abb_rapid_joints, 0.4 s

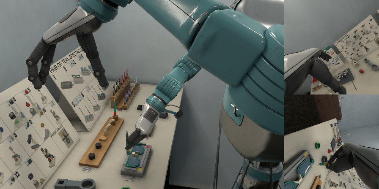R joints 41 20 -72 107 8 -53 -6, 447 43 867, 59 -4 -81, 19 98 9, 0, tips 15 40 124, 17 55 126, 7 45 64. L joints 98 58 -67 105 71 -88 44, 529 294 1177, 0 0 -100, -100 0 0, 96, tips 15 12 123, 21 -106 124, 4 -106 125. Torso joints 340. Base. Camera 383 766 1361, 3 -91 -41, -100 -4 1
T_ROB_R: MoveAbsJ [41.4,20.2,-72.3,107.1,8.5,-53.0,-6.0], vmax, fine, tool0;
T_ROB_R: g_MoveTo 0.0;
T_ROB_R: Set_thumb [14.8,40.3,124.3];
T_ROB_R: Set_index [16.9,54.7,125.5];
T_ROB_R: Set_middle [6.6,44.8,63.7];
T_ROB_L: MoveAbsJ [97.6,58.0,-66.6,105.3,70.8,-87.9,44.0], vmax, fine, tool0;
T_ROB_L: g_MoveTo 96.0;
T_ROB_L: Set_thumb [15.2,12.0,123.1];
T_ROB_L: Set_index [21.2,-105.7,124.2];
T_ROB_L: Set_middle [4.1,-106.2,125.3];
Set_torso [340.4];
Set_base [0.0,0.0,0.0];

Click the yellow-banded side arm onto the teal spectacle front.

T_ROB_R: MoveAbsJ [39.4,18.7,-73.0,103.6,5.8,-50.2,-5.5], vmax, fine, tool0;
T_ROB_R: Set_thumb [16.4,51.3,120.9];
T_ROB_R: Set_index [18.2,44.8,122.1];
T_ROB_R: Set_middle [6.6,44.8,63.5];
T_ROB_L: MoveAbsJ [97.5,58.0,-66.6,105.3,70.8,-87.8,43.9], vmax, fine, tool0;
Set_base [0.2,0.1,0.0];
